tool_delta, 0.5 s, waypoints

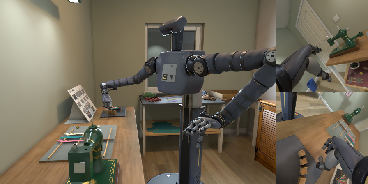R -254 385 1474, -2 100 4, 40 4 -91, 18, tips 17 24 106, 17 69 108, 6 43 74, -10 40 66, -22 39 60. L 222 307 685, -60 70 -39, 58 72 39, 96, tips 15 12 123, 21 -106 124, 4 -106 125, -13 -107 122, -28 -104 102. Base. Camera 459, 0 16 99, 100 1 0

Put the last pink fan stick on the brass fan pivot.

R381652495498501516499t501500500m500500500r500500500l500500500 L500500500 B500500500
